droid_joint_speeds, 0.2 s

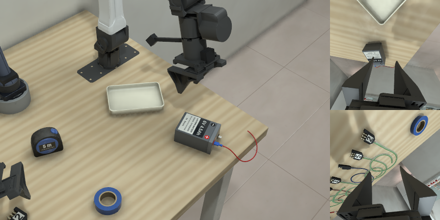R joints 10 -15 121 45 89 41, 345 -220 124, 49 9 -87, 43 84 33, 75. L joints -2 -3 109 54 86 -3, 360 298 113, 33 -6 -94, 5 100 -5, 56. Camera 874 -410 921, -44 54 -72, 73 68 6

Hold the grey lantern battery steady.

[0.87, 0.25, -0.19, -0.13, 0.24, 0.33, 0.00, -0.22, 0.42, -0.39, 0.13, -0.33, 0.16, 0.34]
